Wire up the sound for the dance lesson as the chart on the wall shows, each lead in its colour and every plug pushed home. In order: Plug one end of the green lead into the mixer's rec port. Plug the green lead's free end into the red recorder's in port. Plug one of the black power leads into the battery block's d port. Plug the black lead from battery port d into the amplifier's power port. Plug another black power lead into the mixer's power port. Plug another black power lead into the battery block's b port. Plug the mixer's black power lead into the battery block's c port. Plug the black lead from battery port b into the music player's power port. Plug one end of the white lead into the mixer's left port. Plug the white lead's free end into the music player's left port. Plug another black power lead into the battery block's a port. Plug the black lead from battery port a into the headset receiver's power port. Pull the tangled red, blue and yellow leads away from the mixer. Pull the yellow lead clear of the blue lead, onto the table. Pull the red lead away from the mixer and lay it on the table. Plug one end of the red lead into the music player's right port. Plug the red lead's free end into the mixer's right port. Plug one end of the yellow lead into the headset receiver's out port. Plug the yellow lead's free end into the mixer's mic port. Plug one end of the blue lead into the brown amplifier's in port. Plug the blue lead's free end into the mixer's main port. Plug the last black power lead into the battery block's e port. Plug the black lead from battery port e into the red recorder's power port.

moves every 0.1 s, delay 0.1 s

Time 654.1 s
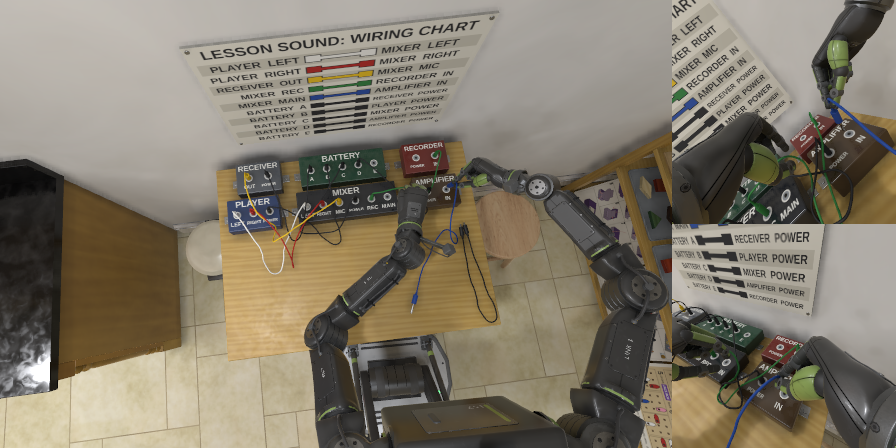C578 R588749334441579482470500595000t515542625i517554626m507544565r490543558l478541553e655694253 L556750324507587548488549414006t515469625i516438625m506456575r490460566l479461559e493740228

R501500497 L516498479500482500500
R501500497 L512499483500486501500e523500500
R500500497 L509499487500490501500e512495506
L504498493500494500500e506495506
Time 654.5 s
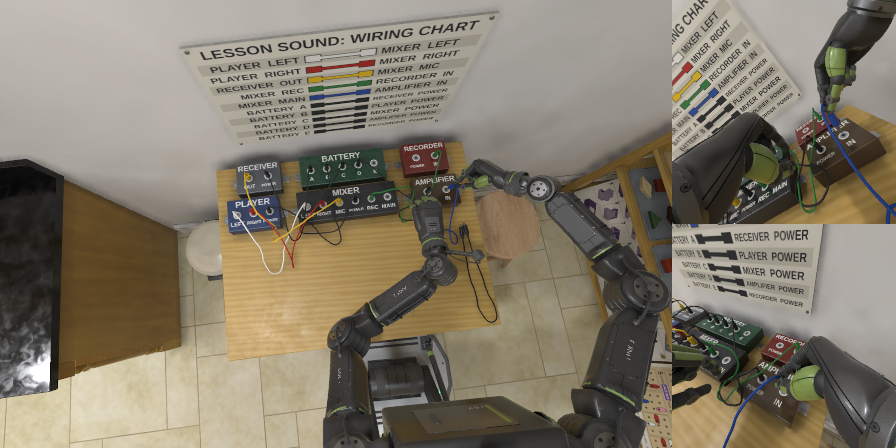C578 R589750333441579482470500595000t515542625i517554626m507544565r490543558l478541553e655694253 L562750316495587549508549413006t515469625i516438625m506456575r490460566l479461559e507744225

hold
R499498498
hold
hold
hold
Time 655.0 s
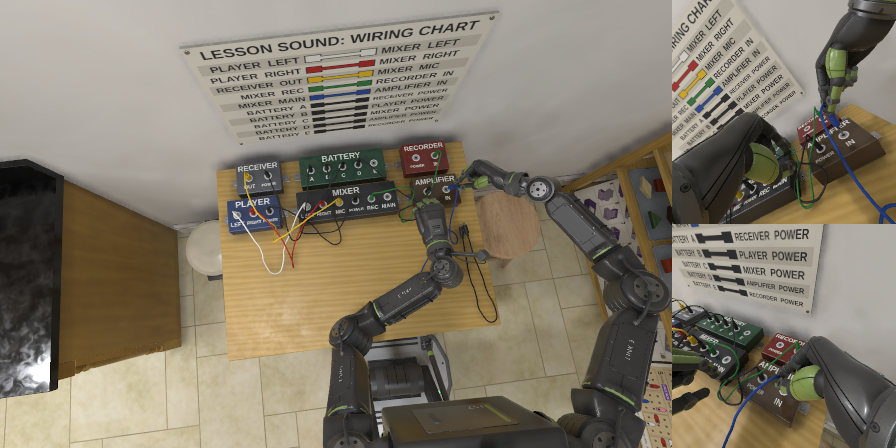C578 R589750333441579482470500595000t515542625i517554626m507544565r490543558l478541553e656694253 L563750315494587548512549413006t515469625i516438625m506456575r490460566l479461559e508743227

R499500499
R499501499
R499501498
R499501498
R499502498
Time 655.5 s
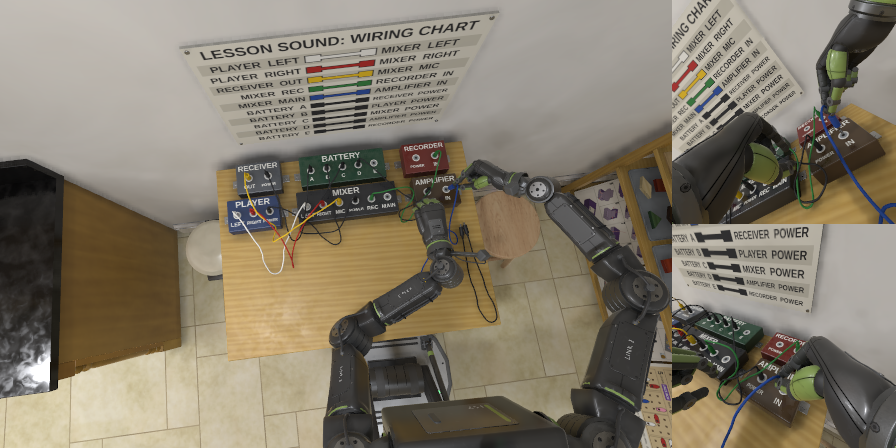C578 R589751333441579482470500595000t515542625i517554626m507544565r490543558l478541553e656695253 L563750315494587548511549413006t515469625i516438625m506456575r490460566l479461559e508743227

R499503499
R499502499
R499501499
R498500500
